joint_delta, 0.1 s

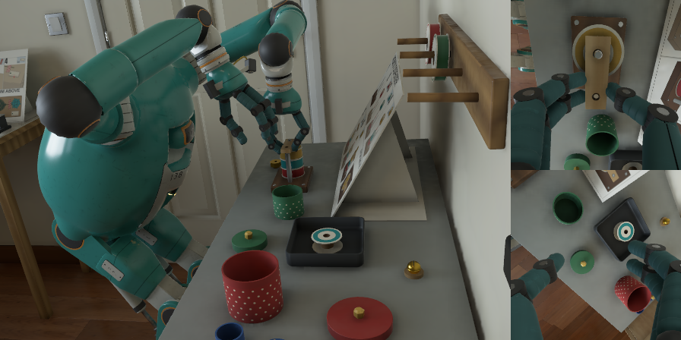R joints 127 96 -58 135 -77 93 -80, 429 -241 971, 38 1 -92, 80 -50 33, 71, tips 0 -45 145, 12 44 147, -12 43 147. L joints 140 35 -87 96 -69 89 91, 437 -38 869, -2 12 -99, 100 5 -2, 18, tips 0 18 145, 12 -17 146, -12 -17 146. Torso joints 313. Base. Camera 735 -1157 1287, -30 88 -38, 95 27 -12

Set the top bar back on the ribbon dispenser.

R500500500500500500500501t500500500i500500500m500500500 L496499498503496496502485t500482493i500515495m500517493 B500500500
